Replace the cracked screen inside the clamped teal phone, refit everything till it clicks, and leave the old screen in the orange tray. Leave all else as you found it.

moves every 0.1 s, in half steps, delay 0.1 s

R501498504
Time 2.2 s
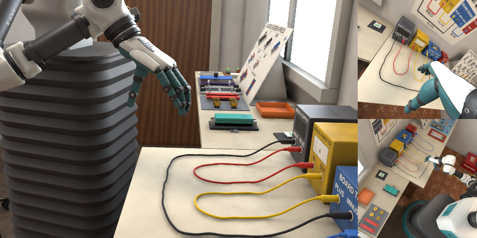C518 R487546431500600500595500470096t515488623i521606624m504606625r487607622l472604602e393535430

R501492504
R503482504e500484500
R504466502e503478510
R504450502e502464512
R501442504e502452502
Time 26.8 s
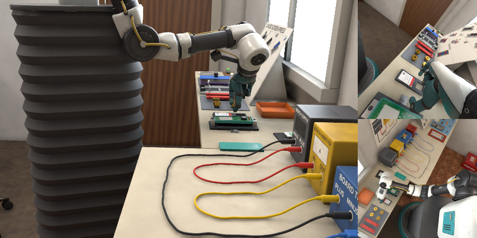C518 R542576534492600501501499600042t514507615i515584616m506544574r490540566l479539559e471523502

R519494412499502490500
R515496431499502492500
R510498453499500494500
R505498474
hold
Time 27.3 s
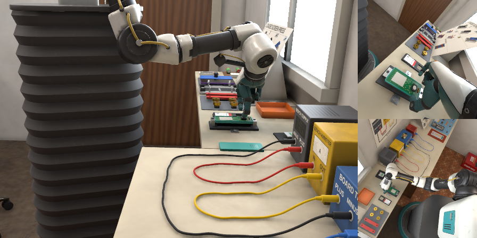C518 R546575515500600500502500600039t515510615i515584616m506544574r490540566l479539559e471522485

hold
hold
R498500502t501510492i501489492
R498502502500502500500t501512492
R498504502t501510493i501490493
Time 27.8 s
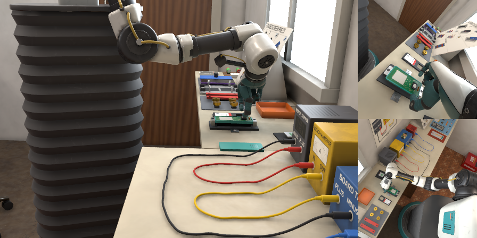C518 R546576515500600500502500600030t516515611i516577612m506544574r490540566l479539559e471522484

R500506502t501506497i501493498
R500506502t501502499
R500504502
R498502502t500501500
R498504502t500503500
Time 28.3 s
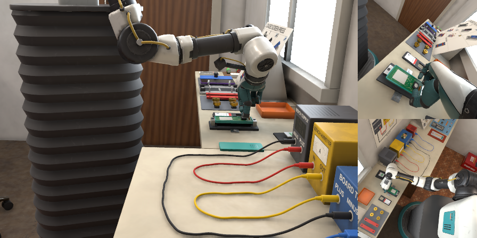C518 R547578515500600500503500600018t517523606i517568608m506544574r490540566l479539559e471522485

R498504502t500501500i500499500
R500504502500502498500t500502499i501497499m500500499
R500504502t500502500i500499500m500499500
R500504502
R498508502i499501500m500500501
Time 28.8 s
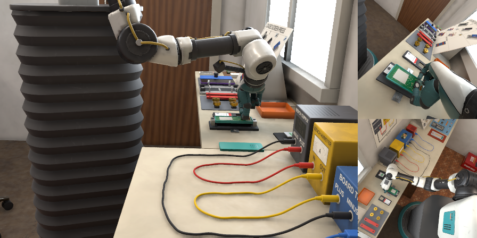C518 R547579515500600500503500600014t517526606i517566608m506543574r490540566l479539559e471522485

R500510502i500501500
hold
R500500500
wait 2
R498500500498498500500t501505500i500496501
R498500498
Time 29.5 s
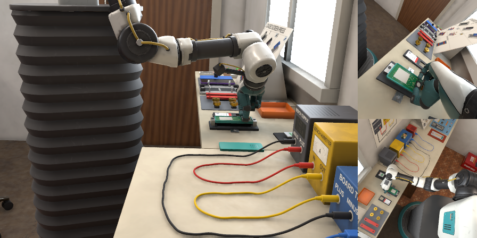C518 R547581515500600500503500600013t517527606i518567607m506544575r490540566l479539559e471522485

hold
Rt500498500i501496501
R500500502i500499500
Rt500500499i500497499m500500499
Rt500505498i500496498m500500497r500500497l500500497
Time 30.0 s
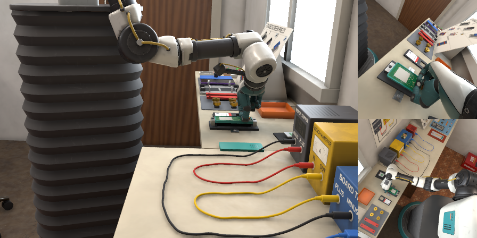C518 R547581515500600500502500600009t518529606i518562608m506544575r490540566l479539559e471522485

Rt501507497i501494497l501500497
Rm500500497
Rt501508497i501493497m500500497r500500497l501501498
R498492502m500500497l500500498
R500482502m500500497r500500497l500500498
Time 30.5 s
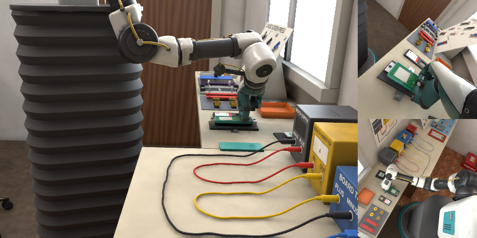C518 R547581514500600500502500600007t518531606i518562607m507544571r491540562l479539556e471522485

R500472502m500500497r500500497l500500498
R498464502
R498464502m500500497r499501497l500501498
R498468502
R498482502500500502500m500500497l500501498
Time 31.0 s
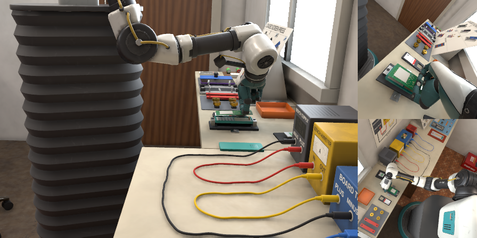C518 R547575515501600500502500600007t518531606i518562608m507544566r491540558l479540553e471522484

hold
Rm500501498r500502499l500501499
hold
hold
R499496476
